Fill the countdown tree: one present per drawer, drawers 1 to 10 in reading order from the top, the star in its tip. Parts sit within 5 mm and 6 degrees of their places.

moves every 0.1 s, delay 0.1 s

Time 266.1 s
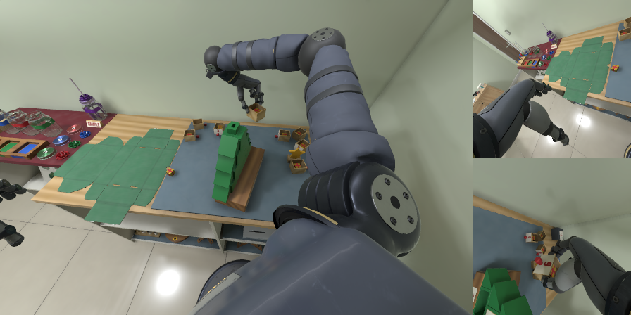C550 R512584390534587463574500567044t515517624i523577625m506577625r490542556l478542551e542524348 L397570277500600500566500425096t515512623i521394624m504394625r487393622l472396602e372531188 E458550

R451469490500487500500e465479492
R448482489500486500500t501524495r500501500e463488493
R446495487500485500500e461496494
R448510484500486500500e463503495
R453523482500488500500e467508496
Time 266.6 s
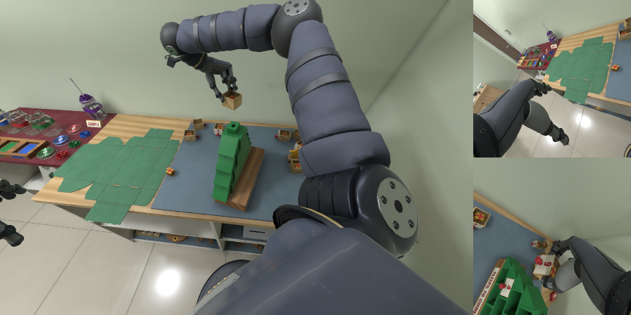C550 R485573385543586473554499584045t515517624i523577625m506577625r490543556l478542551e522518344 L397570277500600500566500425096t515512623i521394624m504394625r487393622l472396602e372531188 E458550

R462535479500490501500e473513499
R472544476500491501500e480517501
R482549473500493500500e485517501
R490550471500495500500
R497550469500496501500
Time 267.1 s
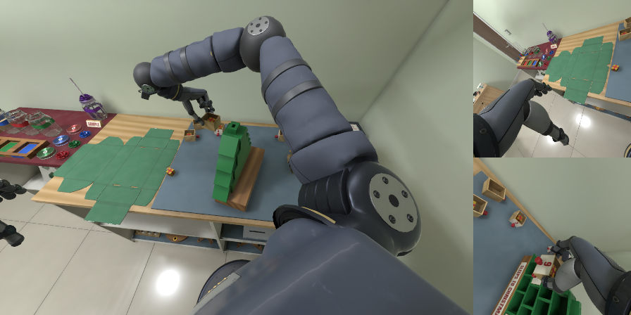C550 R469595372547586481539499592045t515517624i523577625m506577625r490543556l478542551e511527345 L397570277500600500566500425096t515512623i521394624m504394625r487393622l472396602e372531188 E458550

R503550468500497501500
R508547468
R511544469499499500500e496517502
R511536473499499500500e496514501
R508524480
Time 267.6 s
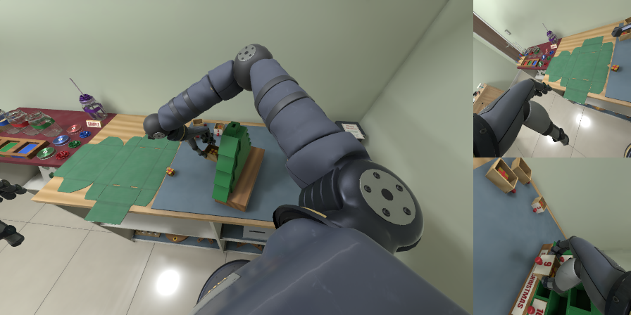C550 R472621355547586482535500594045t515517624i523577625m506577625r490543556l478542551e508538346 L397570277500600500566500425096t515512623i521394624m504394625r487393622l472396602e372531188 E458550

R504513489500500501500
R502505496
R501501500
hold
hold
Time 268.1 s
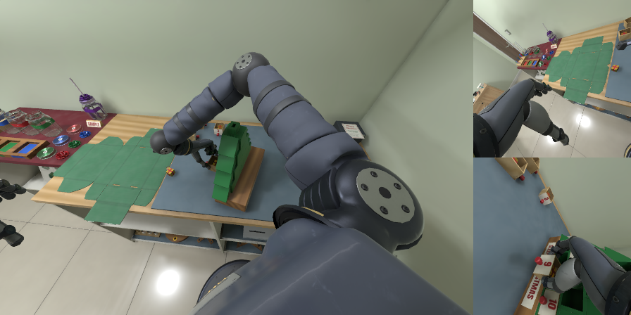C550 R473626351547587483535500594045t515517624i523577625m506577625r490543556l478542551e508540347 L397570277500600500566500425096t515512623i521394624m504394625r487393622l472396602e372531188 E458550

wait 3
R501499500
R502499499500499500500
R504499498500498500500
R505499498
R506499499500499500500
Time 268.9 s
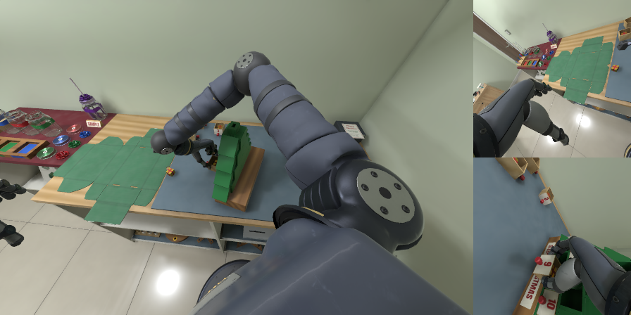C550 R474626351547587483534500594045t515517624i523577625m506577625r490543556l478542551e510539347 L397570277500600500566500425096t515512623i521394624m504394625r487393622l472396602e372531188 E458550

R506500499
R506500498
R505500498
R505500498
R505500498
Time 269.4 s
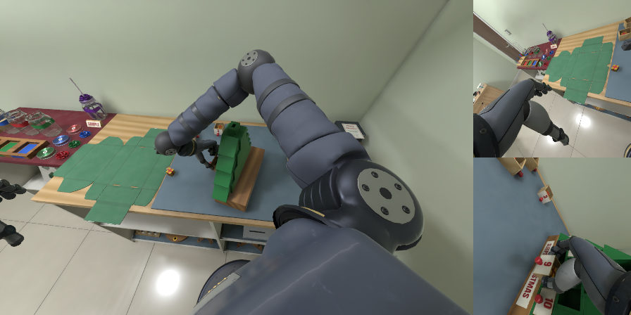C550 R477626350547587484533500594045t515517624i523577625m506577625r490543556l478542551e512539348 L397570277500600500566500425096t515512623i521394624m504394625r487393622l472396602e372531188 E458550

R506499498
R506499498
R506500498
R505500498
R504500498
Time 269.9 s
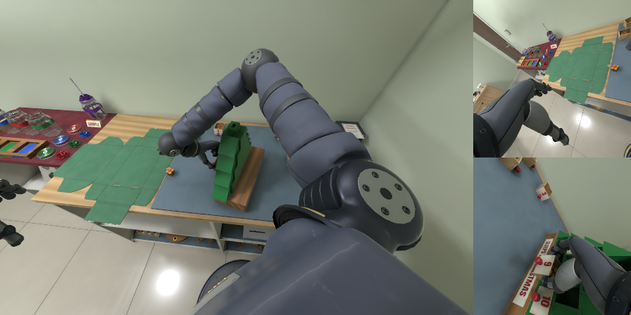C550 R480626349547587484533500594045t515517624i523577625m506577625r490543556l478542551e514538348 L397570277500600500566500425096t515512623i521394624m504394625r487393622l472396602e372531188 E458550

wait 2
Rm500488497
Rt500512498i500494499m500494498
Rt500499500i500501500m500501500
Rt500498500i500502500m500502500
Rt500497500i500503500m500503500
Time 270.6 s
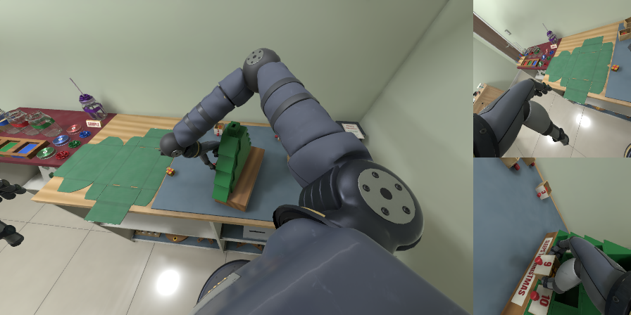C550 R481626348547587484533500594047t515516624i524578625m506578625r490543556l478542551e515538348 L397570277500600500566500425096t515512623i521394624m504394625r487393622l472396602e372531188 E458550

Rt500497500i500504500m500504500
Rt500494500i500506500m500505500r500499502l500499502
R501500500t500496500i500503500m500503500r500497504l500499503
Rr500498506l501498506
Rr500499504l500499504
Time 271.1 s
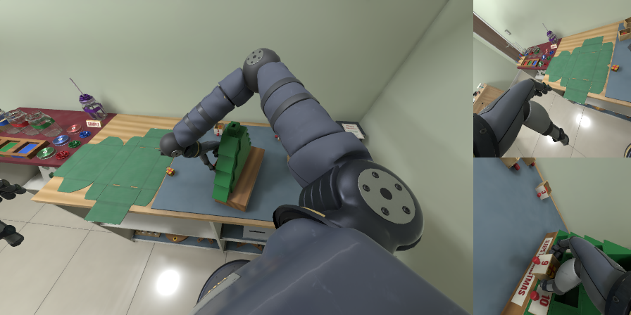C550 R481626348547587484533500594058t515510624i524584625m506583625r490541559l478541553e515538348 L397570277500600500566500425096t515512623i521394624m504394625r487393622l472396602e372531188 E458550

hold
R497499501r500500502l500500502
R492499503
R483501504r500500502
R475503505r500500502l501500502
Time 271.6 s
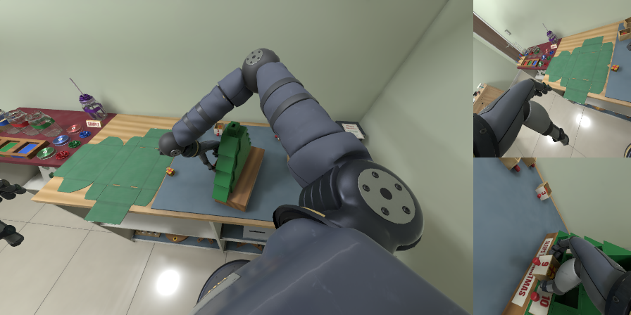C550 R479626349547587484533500594059t515510624i524583625m506583625r490540563l478540557e512539348 L397570277500600500566500425096t515512623i521394624m504394625r487393622l472396602e372531188 E458550

R473507501r500500502
R475512494500501500500r500500502
R483514488500502500500l500499501e477511491
R492513485
R500509487500501500500
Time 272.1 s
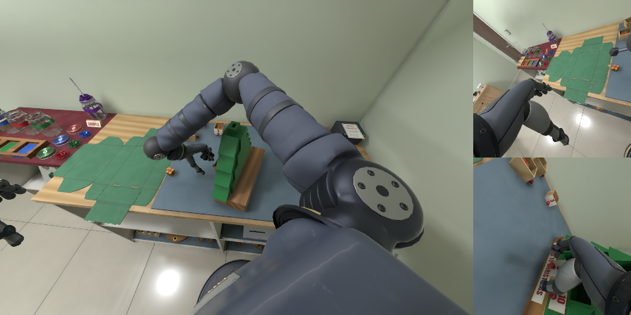C550 R467631347547586483535500594059t515510624i524583625m506583625r490540566l479539560e501544344 L397570277500600500566500425096t515512623i521394624m504394625r487393622l472396602e372531188 E458550

R505502491
R508497495
R510496497
R511497496
R514498495
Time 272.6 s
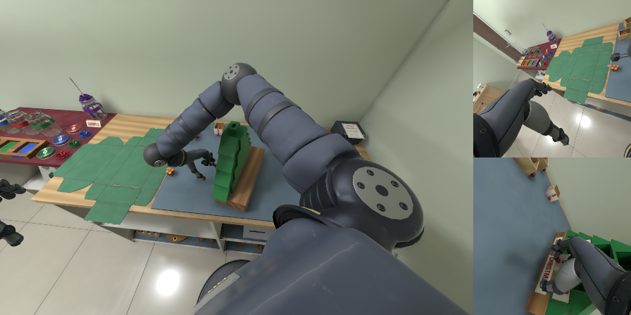C550 R470631343547586482535500594059t515510624i524583625m506583625r490540566l478539560e503544345 L397570277500600500566500425096t515512623i521394624m504394625r487393622l472396602e372531188 E458550

R514499495
R512500496
R509500497
R505500498
R502500499
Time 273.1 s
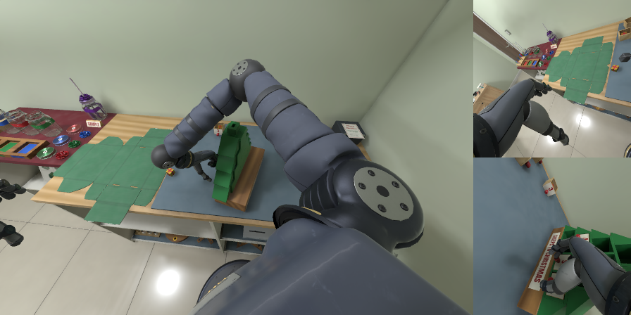C550 R476631341547586482535500594059t515510624i524583625m506584625r490540566l478539560e507543346 L397570277500600500566500425096t515512623i521394624m504394625r487393622l472396602e372531188 E458550

hold
hold
Rt500499500i500501500m500501500
R498499501t500494500i500506500m500506500
R494498503m499507500
R491495512500502501500t500496500
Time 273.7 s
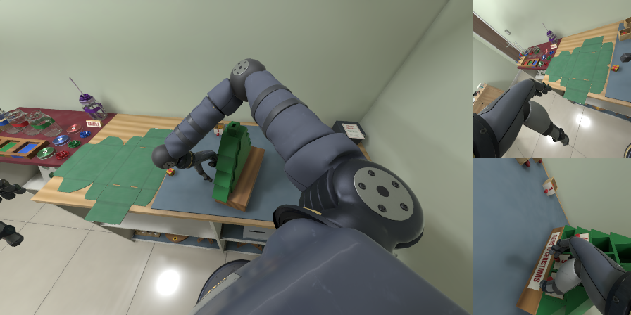C550 R476631341547586482535500594062t515508624i524585625m507585625r490540566l479539560e507543346 L397570277500600500566500425096t515512623i521394624m504394625r487393622l472396602e372531188 E458550

R492493522500504501500m500501500
R498489536501507501500e509494503
R506485548501510501500e513491504
R512481554501512502500
R516480555501513502500
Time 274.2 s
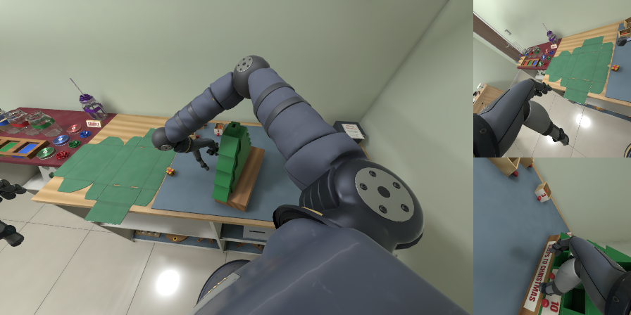C550 R475625359543587477547500588070t515504624i524589625m506590625r490540566l479539560e512540348 L397570277500600500566500425096t515512623i521394624m504394625r487393622l472396602e372531188 E458550

R519478554502514502500
R521476552502514502500
R524474550502514502500e512494503
R527473548502515502500e509494502
R531472545502515502500e510496502
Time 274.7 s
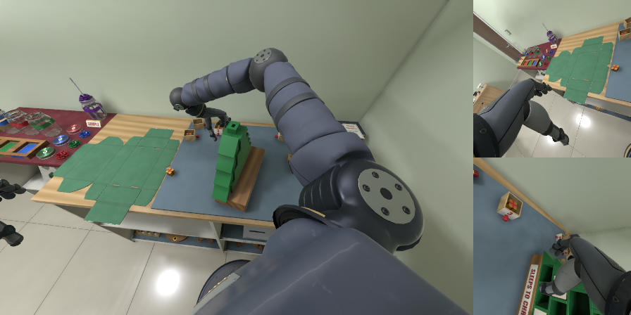C550 R485614384534589469567500575070t515504624i524589625m506590625r490540566l479539560e519538350 L397570277500600500566500425096t515512623i521394624m504394625r487393622l472396602e372531188 E458550

R535472541502515501500e511498501
R539471537502515501500e510497501
R543472533503515501500e511497502
R547472526503516501500e515496502
R551475519503516501500e520495503
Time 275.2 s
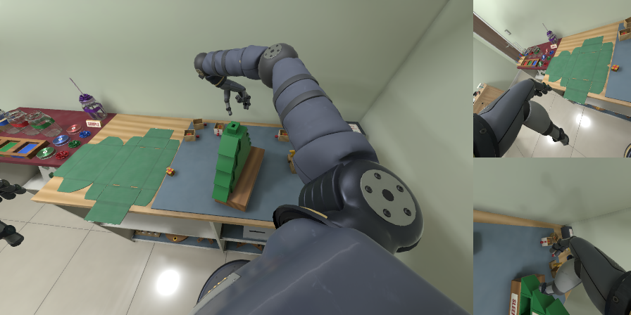C550 R504598406521591464585501552070t515504624i524589625m506590625r490540566l479539560e525536350 L397570277500600500566500425096t515512623i521394624m504394625r487393622l472396602e372531188 E458550

R555480510502516501500e530493501
R557485501502515500500
R557494489502514500500
R555502480502513500500
R550510472502511500500
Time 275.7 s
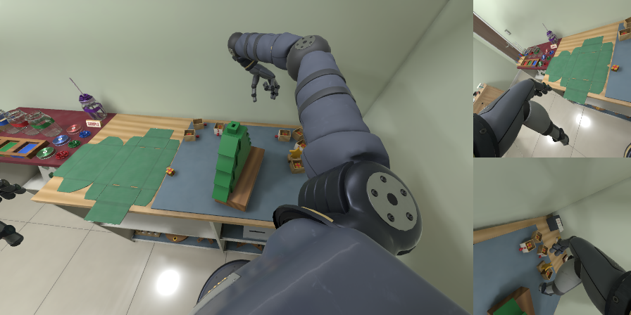C550 R536589407508593464597500523070t515504624i524589625m506590625r490540566l479539560e551532349 L397570277500600500566500425096t515512623i521394624m504394625r487393622l472396602e372531188 E458550

R545517467501509500500e561505484
R539525463501507500500e556510482
R534530460500505500500e553521480
R529533459500504500500
R526535459500503500500
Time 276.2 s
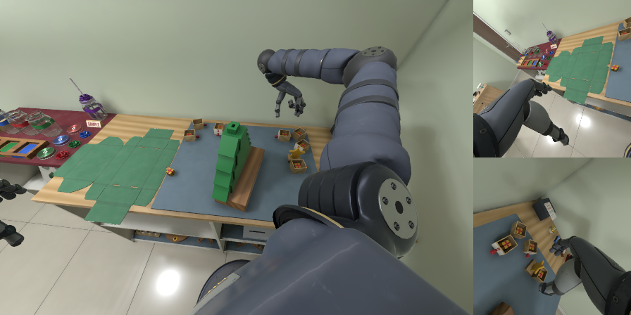C550 R558602388503594466600500509070t515504624i524589625m506590625r490540566l479539560e582541339 L397570277500600500566500425096t515512623i521394624m504394625r487393622l472396602e372531188 E458550

R522538459500502500500
R519540459499502500500
R516539460
R514536464500501500500
R510527473e514508487
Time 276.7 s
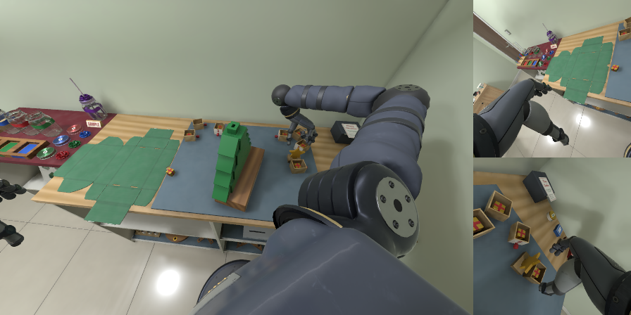C550 R568621368502594466600500506070t515504624i524589625m506590625r490540566l479539560e595552328 L397570277500600500566500425096t515512623i521394624m504394625r487393622l472396602e372531188 E458550

R506518483e507501493
R503509492e503499498
Re501498500
hold
hold
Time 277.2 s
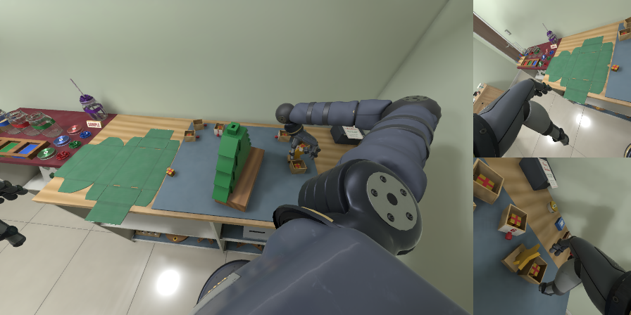C550 R571630359502594466600500505070t515504624i524589625m506590625r490540566l479539560e599554324 L397571277500600500566500425096t515512623i521394624m504394625r487393622l472396602e372532188 E458550

hold
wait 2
R500504499
R500510498
R499517497
R499521497
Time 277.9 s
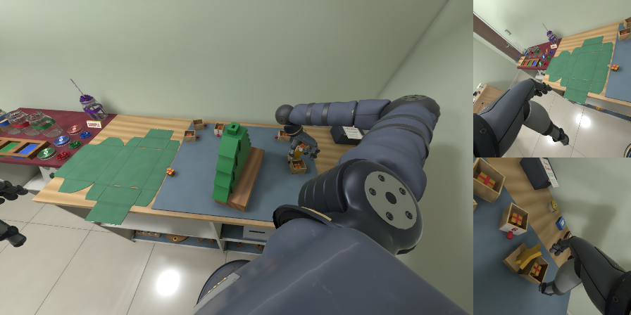C550 R571633359502594466600500505070t515504624i524589625m506590625r490540566l479539560e598554326 L397571277500600500566500425096t515512623i521394624m504394625r487393622l472396602e372532188 E458550

R499520498
R500516498
R500510498
R500505498
R500502499
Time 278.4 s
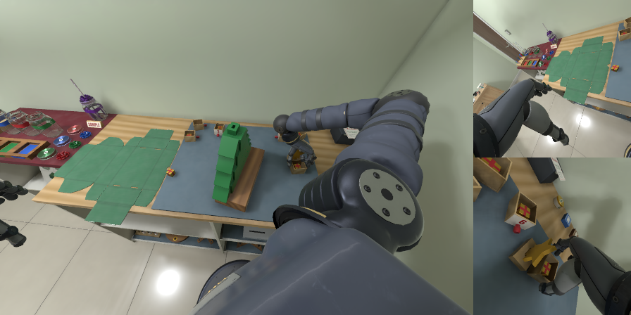C550 R570642358502594466600500505070t515504624i524589625m506590625r490540566l479539560e595553329 L397571277500600500566500425096t515512623i521394624m504394625r487393622l472396602e372532188 E458550

hold
hold
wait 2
Rt500508500i500492500m500492500
Rt500512500i500488500m500488500
Ri500489500m500489500
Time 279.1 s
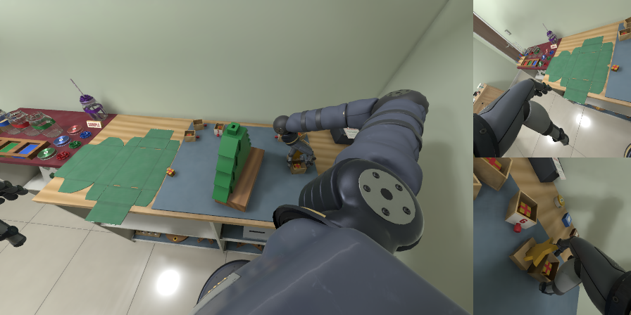C550 R570642358502594466600500505057t515510625i524582625m506583625r490540566l479539560e595553329 L397571277500600500566500425096t515512623i521394624m504394625r487393622l472396602e372532188 E458550

Rt501506500i500497500m500497500r500500499l500500499
Rt501518498i499494499m500494498r500500497l501500498
Rt502529495i499488499m500489497l501500497
R500498500t502530494i499487498m499488497r500500497
R500495500t502531493i499483497m499484496r500500497l501501497
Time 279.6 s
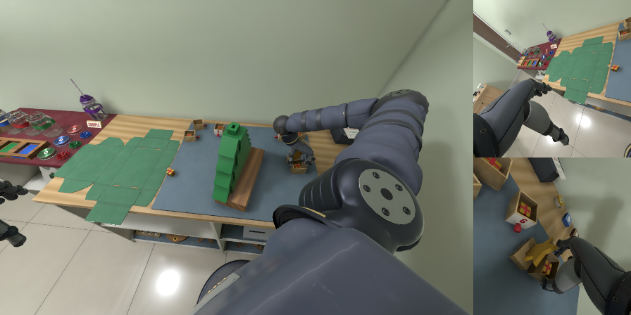C550 R570642358502594466600500505052t515514624i524581625m507581625r490540563l479539557e595553328 L397571277500600500566500425096t515512623i521394624m504394625r487393622l472396602e372532188 E458550

R499490498500497500500r500500497
R498485495500492501500r500500497l501501498
R494484489500485502500t503530493r500500497l500500498
R491487482500477502500t503528494i499485498m500486497l500500498e514499485 Le500500499
R487492475500471502500t502527494i499486498m500487497r500501497l500500498
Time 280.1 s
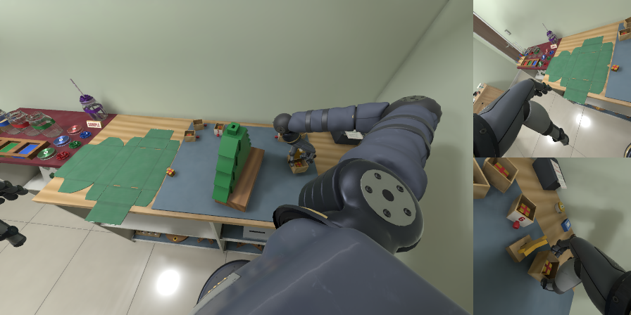C550 R568635353507594467596502527052t515513624i524580625m506581625r490540559l479540554e600554322 L397571277500600500566500425096t515512623i521394624m504394625r487393622l472396602e372532188 E458550

R485498470500468501500t502525495i499487498l500501498
R483503470500468501500t502524496i499487499m499488498
R485508472500470499500t502523496i499488499m499489498r499501499
R489510479500475499500l500501499
R493509487500482499500t502522496r499501499
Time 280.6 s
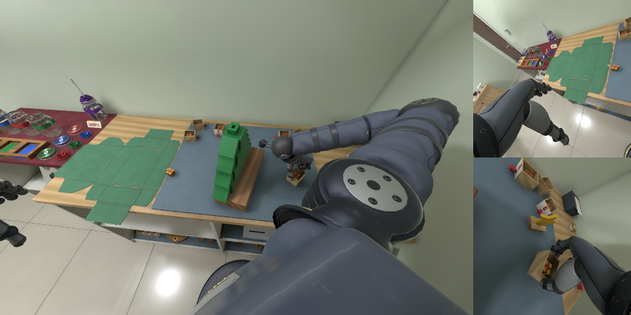C550 R561637339524594476567502574053t515513624i524581625m506581625r490542557l479541551e603553320 L397571277500600500566500425096t515512623i521394624m504394625r487393622l472396602e372532188 E458550

R497506494500490499500r500502499
Rt501523496
Rt501524496i499487498m500488497
hold
hold
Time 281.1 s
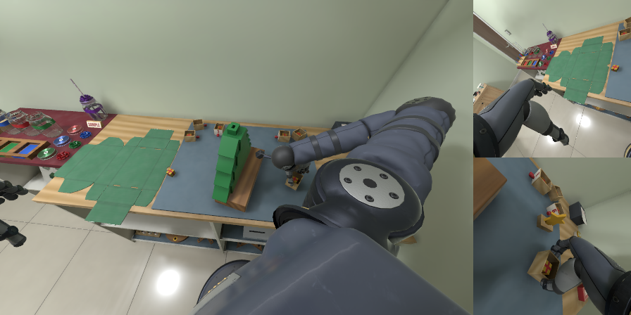C550 R560639338526594478560502580052t515513624i524580625m506581625r490543556l478541551e602553321 L397571277500600500566500425096t515512623i521394624m504394625r487393622l472396602e372532188 E458550

R500502499501500500500
R500504499t502525495
R500506500501499501500
R500507500
R500506499501500500500
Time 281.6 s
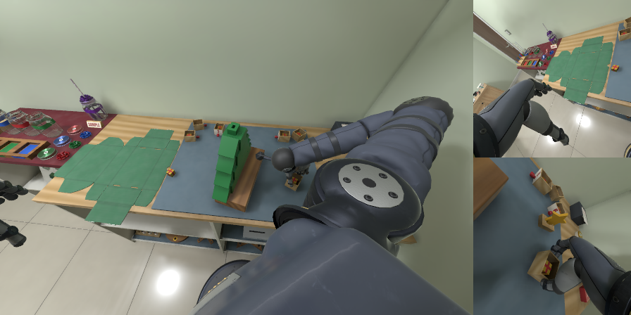C550 R560641338526594480559501580052t515513624i524580625m507580625r490543556l478541551e602553321 L397571277500600500566500425096t515512623i521394624m504394625r487393622l472396602e372532188 E458550

R500503500501500500500
hold
hold
hold
Rt501513499i499494500m500494499
Rt500500501i500499500m500499500
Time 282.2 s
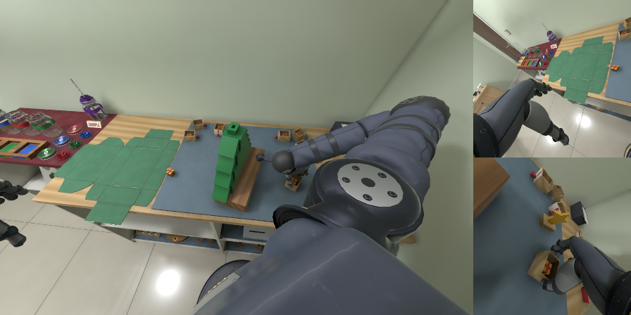C550 R560642338526595481559500580053t515513624i524580625m507581625r490543556l478541551e601553322 L397571277500600500566500425096t515512623i521394624m504394625r487393622l472396602e372532188 E458550

Rt500499500i500501500m500501500
Rt500498500i500503500m500503500
Rt500498499i500504500m500504500
Rt500493500i500508500m500508500r500499502l500499501
Ri500506500m500506500r500496504l501497503
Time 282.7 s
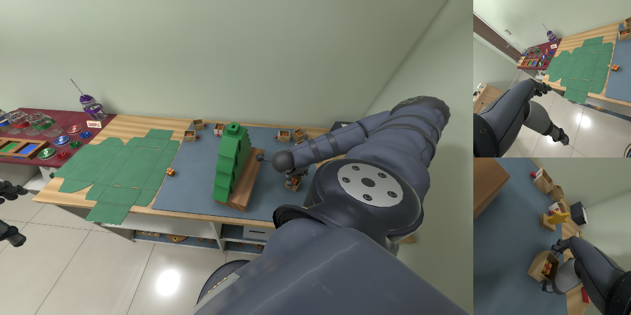C550 R560642338526595481559500580060t515509624i524584625m507584625r490543556l478541551e601553322 L397571277500600500566500425096t515512623i521394624m504394625r487393622l472396602e372532188 E458550

Rt500496500r500499505l500498505
Rr500499503
Rr500501505l500500502
R500498500l500501503
R500494500
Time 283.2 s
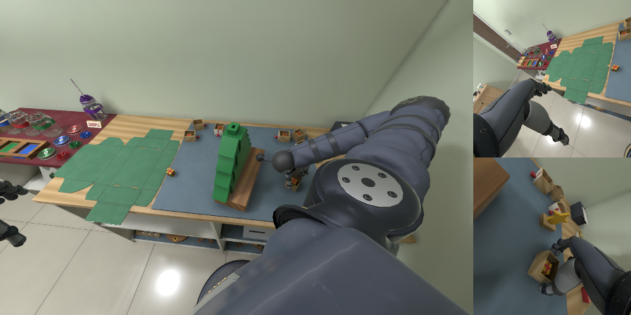C550 R560642338526595481559500580070t515504624i524589625m507589625r490541563l478539556e601553322 L397571277500600500566500425096t515512623i521394624m504394625r487393622l472396602e372532188 E458550

R499487501500499500500r500500502e505496495
R498480503499496500500l501500501e508495492
R497475508497491499500r500499501
R495473513495485499500r500499501
R496473517494479501500l500499501
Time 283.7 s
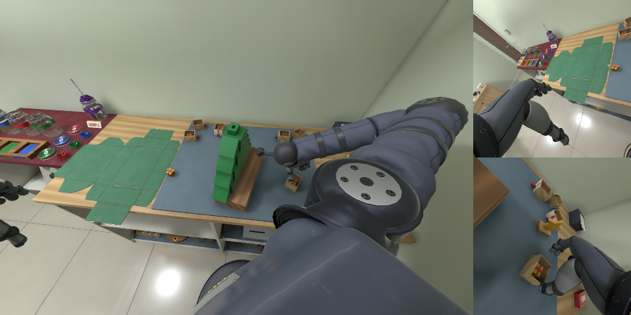C550 R559631341529594480548503588070t515504624i524589625m507589625r490541566l479540559e605551316 L397572277500600500566500425096t515512623i521394624m504394625r487393622l472396602e372532188 E458550

R499476517495475502500
R504480514496472503500
R508484510497471506500
R511489506498471508500
R512494503499472510500
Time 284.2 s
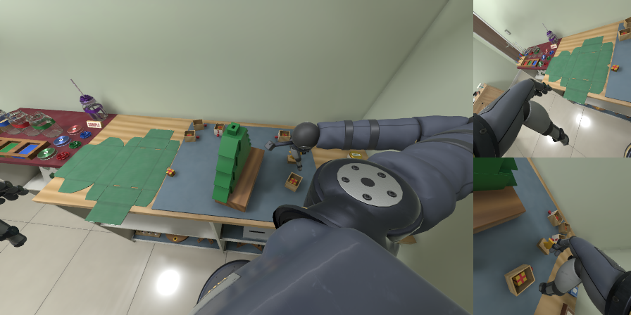C550 R561621348530595487504512599070t515504624i524589625m507589625r490540566l478539559e614548299 L397572277500600500566500425096t515512623i521394624m504394625r487393622l472396602e372532188 E458550

R512498500498473511500e512486445
R511502497498475512500
R509504496498478512500
R507506496497480511500
R505508495497482511500
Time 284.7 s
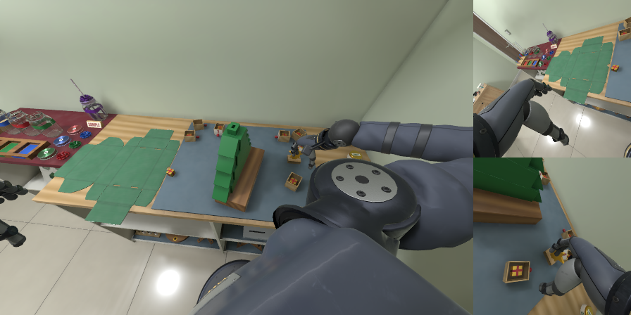C550 R566621348514599494457511590070t515504624i524589625m507589625r490540566l478539559e618538275 L397571277500600500566500425096t515512623i521394624m504394625r487393622l472396602e372532188 E458550

R504508495498484510500e495481503
R502509495498486508500e499495502
R500510495498487508500e503511498
R498511494497486509500
R496512492496485509500
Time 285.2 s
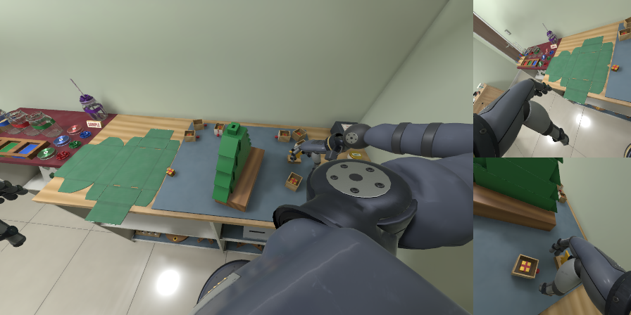C550 R566627344498600491431505572070t515504624i524589625m507589625r490540566l478539559e618536274 L397571277500600500566500425096t515512623i521394624m504394625r487393622l472396602e372532188 E458550

R495511492497487508500
R495509494497490506500
R497505497498494504500
R498502499
hold
